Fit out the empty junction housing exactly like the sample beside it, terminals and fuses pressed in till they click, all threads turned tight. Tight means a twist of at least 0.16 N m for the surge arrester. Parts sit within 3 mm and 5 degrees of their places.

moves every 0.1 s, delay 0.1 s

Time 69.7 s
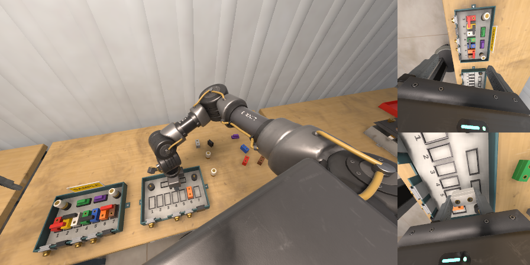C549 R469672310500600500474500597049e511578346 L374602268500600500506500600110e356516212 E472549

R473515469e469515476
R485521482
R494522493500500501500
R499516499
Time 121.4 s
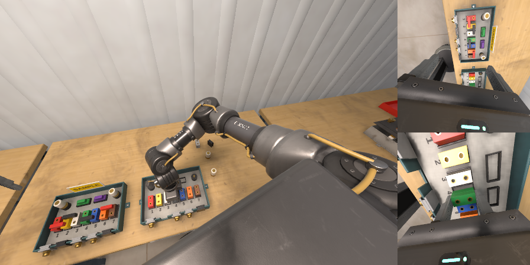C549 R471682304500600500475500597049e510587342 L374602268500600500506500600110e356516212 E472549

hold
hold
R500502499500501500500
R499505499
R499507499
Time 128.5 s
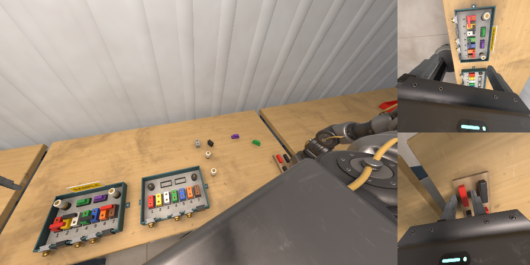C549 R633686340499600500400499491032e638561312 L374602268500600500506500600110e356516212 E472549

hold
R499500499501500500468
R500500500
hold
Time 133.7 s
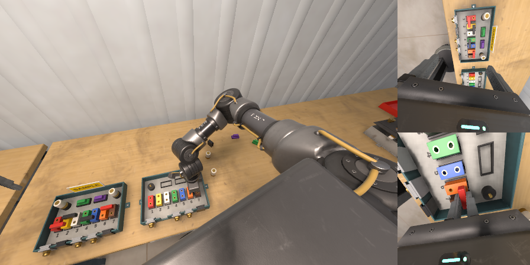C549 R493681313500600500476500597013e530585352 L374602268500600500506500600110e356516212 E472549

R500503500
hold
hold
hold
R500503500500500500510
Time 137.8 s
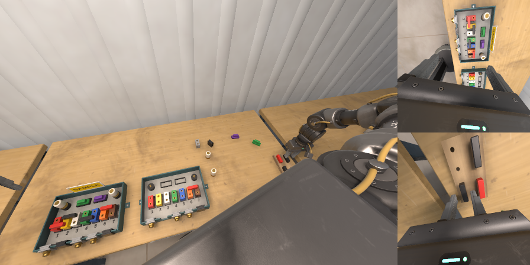C549 R631679358500600500400500492032e635562317 L374602268500600500506500600110e356516212 E472549

R500507501
R500515503500499500500
R499521503
R499519502
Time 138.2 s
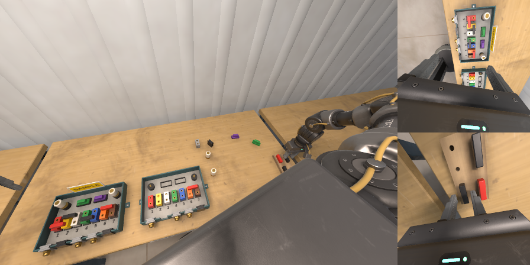C549 R631684359500600500400500492032e632564321 L374602268500600500506500600110e356516212 E472549

R499512500500499500500
hold
R500500499
R500499500500500500468
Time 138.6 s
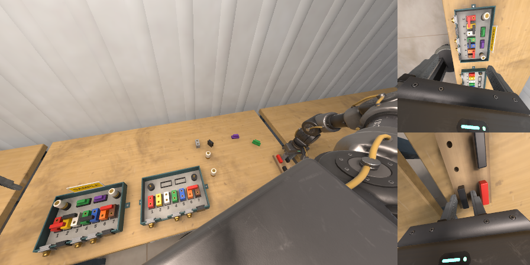C549 R631687359500600500400500491032e631565323 L374602268500600500506500600110e356516212 E472549

R500500500
hold
hold
hold
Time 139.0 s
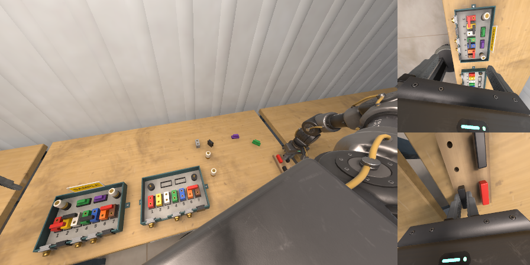C549 R631687359500600500400500491013e631565323 L374602268500600500506500600110e356516212 E472549

hold
R500498500
R500489500
R499477500
R495463499500499500500
R487456495500497500500
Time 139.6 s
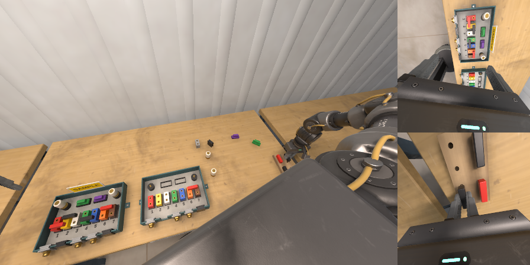C549 R630681359500600500400500491013e635562318 L374602268500600500506500600110e356516212 E472549

R470466490500492500500
R454483485500487500500
R443495484499484500500
R441499483499483500500
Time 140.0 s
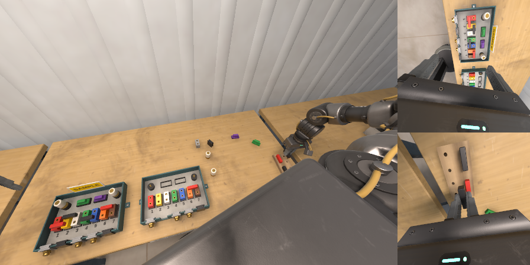C548 R617670355500600501402500478013e637559314 L374602268500600500506500600110e356516212 E472549

R441500483499483500500
R441500482500483500500
R442500482500484501500
R440500481500484501500
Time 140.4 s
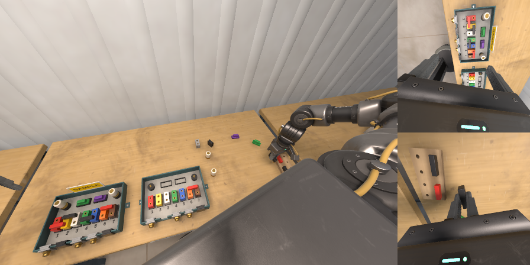C549 R595669348500600500410501457013e632561321 L374602268500600500506500600110e356516212 E472549

R441500481500483500500e471510534
R441500482500483500500
R441500483500483500500
R441500482499484500500
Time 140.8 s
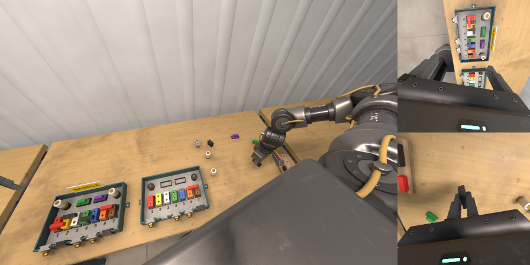C549 R571670340500600501422501437013e619566335 L374602268500600500506500600110e356516212 E472549

R441499482499484500500
R442500482499484500500e441512538
R441500482500483500500
R441500482500483500500
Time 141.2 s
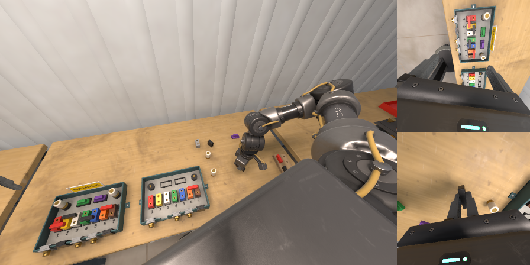C549 R548670333500600500438500422013e596571350 L374602268500600500506500600110e356516212 E472549

R442499482500484500500
R441499482500484500500
R442500482500484500500e424508513
R442500482500483500500e425505508
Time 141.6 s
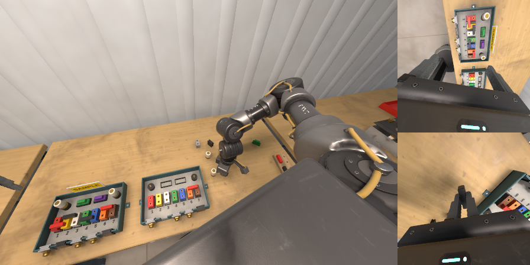C549 R525669326500600500457500410013e567576358 L374602268500600500506500600110e356516212 E472549

R442500482500483501500e427502501
R441499482500483501500e426493498
R442499482500484500500e428491493
R441499482500484500500e433495488
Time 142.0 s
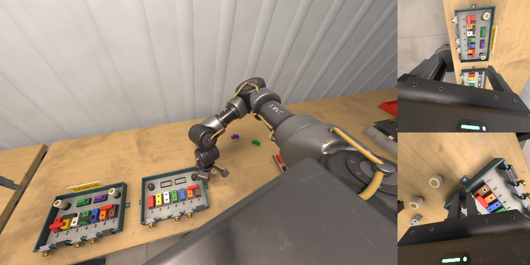C549 R502670318500600500479500402013e538575357 L374602268500600500506500600110e356516212 E472549

R441500482500484500500e439500483
R442500482500484500500e444501480
R442499482500484501500e447500477
R442500482500483501500e449498475
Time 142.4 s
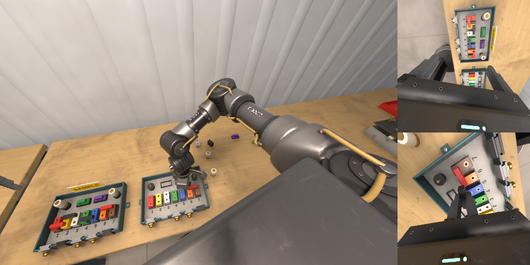C549 R479670311501600500501500400013e515575349 L374602268500600500506500600110e356516212 E472549

R446503484500484501500
R452507486500486500500
R467514490500491500500
R483518494500495501500
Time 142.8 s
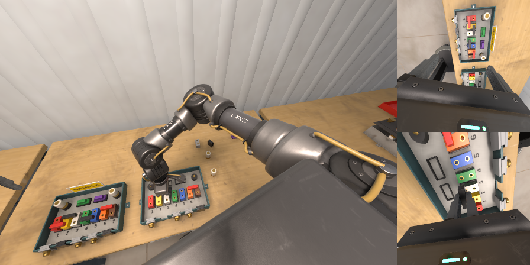C549 R459671305501600500522500402013e499576339 L374602268500600500506500600110e356516212 E472549

R495515498
hold
hold
hold
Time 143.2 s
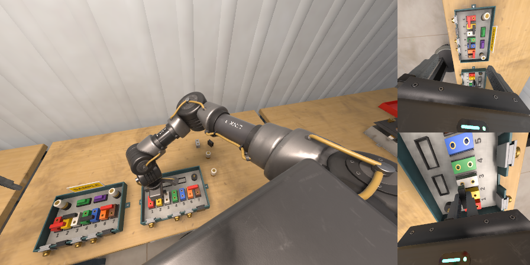C549 R456676304500600500524500403013e498578337 L374602268500600500506500600110e356516212 E472549

hold
hold
hold
R501502500
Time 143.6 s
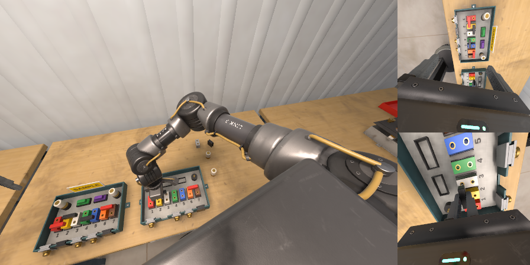C549 R456676304500600500524500403013e498578338 L374602268500600500506500600110e356516212 E472549

R501504499
R500506499
R500507499
R500509500
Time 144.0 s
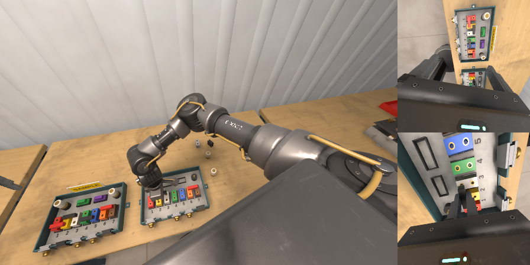C549 R456678304500600500524500403013e498580337 L374602268500600500506500600110e356516212 E472549

R500510500
R500509500
R500506500
R500503500
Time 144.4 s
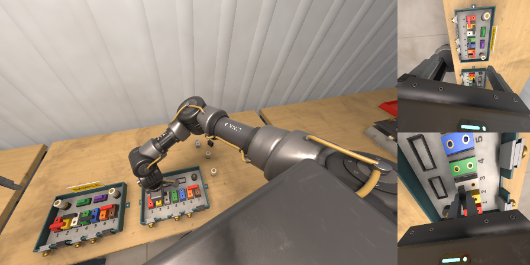C549 R456681304500600500524500403013e498582336 L374602268500600500506500600110e356516212 E472549

hold
hold
hold
R500503500500500500510
hold
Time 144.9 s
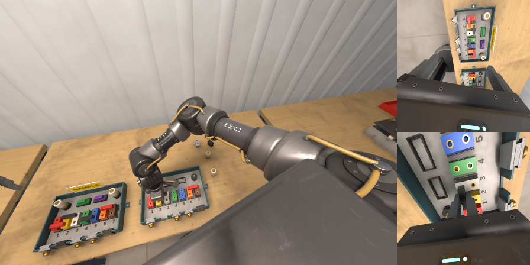C549 R456681304500600500524500403013e498582336 L374602268500600500506500600110e356516212 E472549

hold
hold
R501494501
R503484502
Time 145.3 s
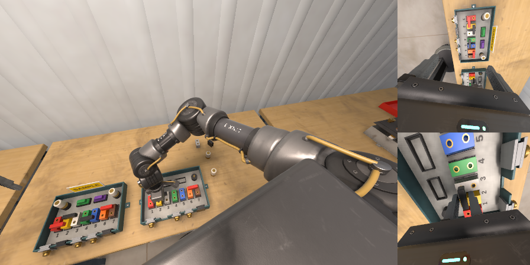C549 R456682304500600500524500403023e498582336 L374602268500600500506500600110e356516212 E472549

R511478510
R525480522500501499500
R537487534500501499509
R543494539500502500500
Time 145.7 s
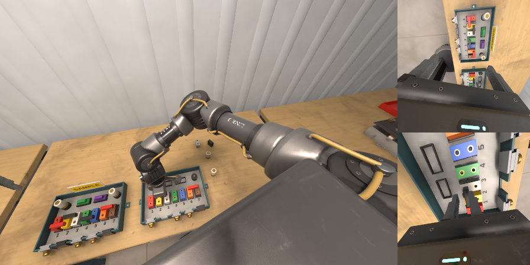C548 R462675310500600500523500403023e506576344 L374602268500600500506500600110e356516212 E472549

R546498542
R546500541500502500500
R546500542
R545500541500501500500
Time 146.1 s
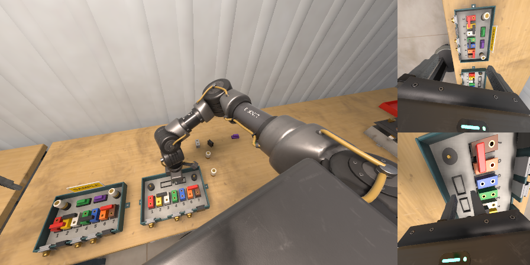C549 R479674325500600500521500402032e526573354 L374602268500600500506500600110e356516212 E472549

R546500542500501500500
R545500541500502500500e551489511
R546500541e549487508
R545499541500502500500
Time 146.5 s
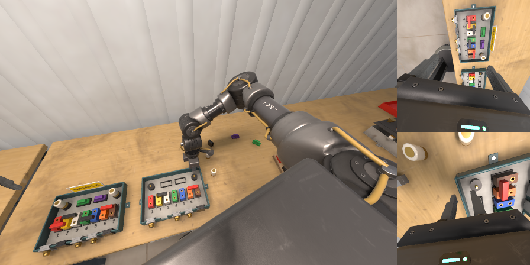C549 R497674342500600500519500402032e547569359 L374602268500600500506500600110e356516212 E472549

R546500541
R545500541500502500500
R545500541
R545500541500502500500
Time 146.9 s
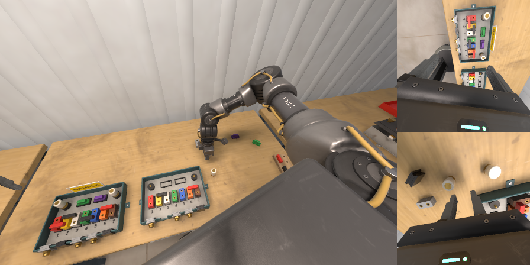C549 R515674359500600500517500401032e566566359 L374602268500600500506500600110e356516212 E472549

R545500541
R546500542500502500500
R546499541
R546499542
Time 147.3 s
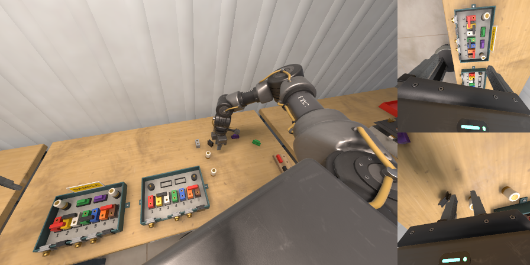C549 R533674375499600500515500401032e578565357 L374602268500600500506500600110e356516212 E472549

R545500542501502499500e512495497
R544500541e510502497
R543500540500502500500e508506496
R544502538e503510498
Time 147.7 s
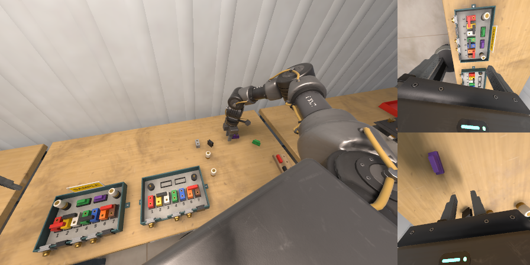C549 R550673392500600500513500401032e583565356 L374602268500600500506500600110e356516212 E472549

R535506532500501500500
R523512521
R511513511
R504509504
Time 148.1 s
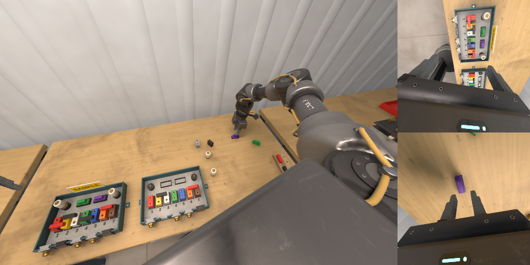C549 R562677403500600499512499401032e580570356 L374602268500600500506500600110e356516212 E472549

R501504501
hold
hold
hold
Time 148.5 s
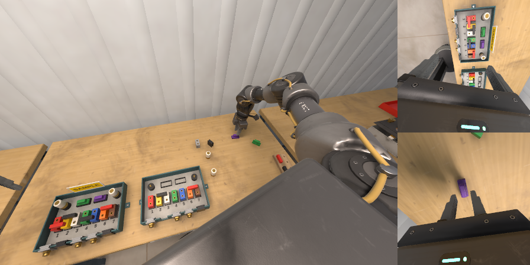C549 R563678403500600500512500401032e580571356 L374602268500600500506500600110e356516212 E472549

hold
R499509501
R499518501
R499524501
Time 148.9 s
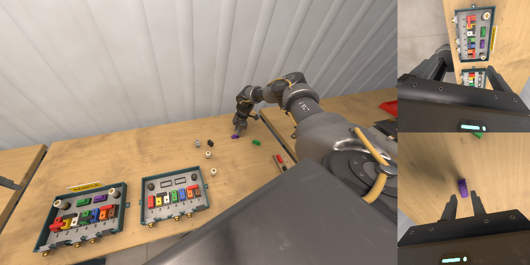C549 R563680404500600500512500401032e577574356 L374602268500600500506500600110e356516212 E472549

R500522501
R500515501
R500506500501501500500
hold
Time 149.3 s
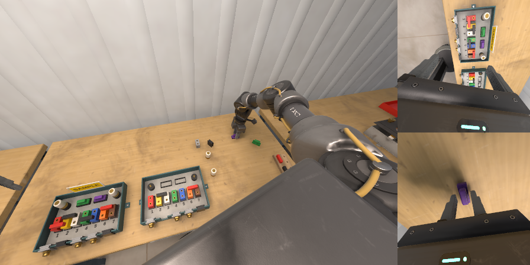C549 R563688404500600500512500401032e574579356 L374602268500600500506500600110e356516212 E472549

R500499499501500500468
R500499500
hold
hold
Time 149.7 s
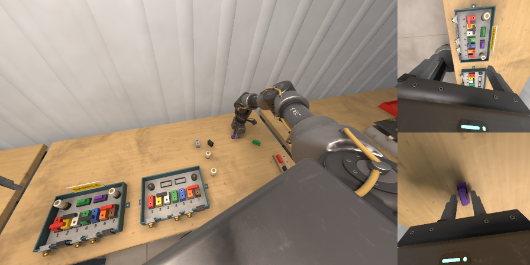C549 R563688404500600501512501401020e575578356 L374602268500600500506500600110e356516212 E472549

hold
hold
R500498500
R500489500
R499478500
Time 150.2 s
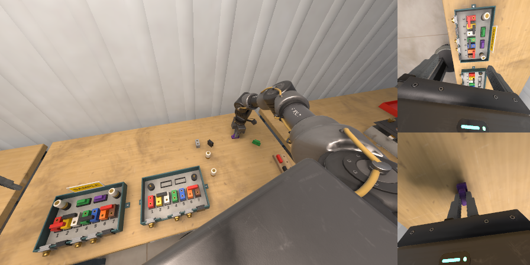C549 R563687404500600501512501401013e576577356 L374602268500600500506500600110e356516212 E472549

R496464496
R489458489
R476467477499499500500
R463483466
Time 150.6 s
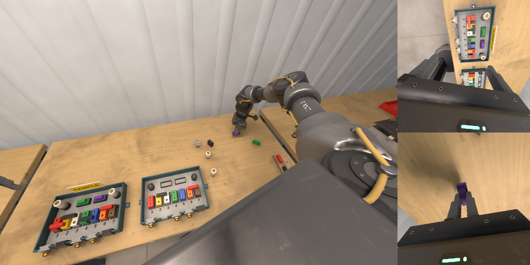C549 R560674401500600501512501401013e583566356 L374602268500600500506500600110e356516212 E472549

R455495461499498500500
R453499460500498500500
R453500460500498500500
R455501460499498500500
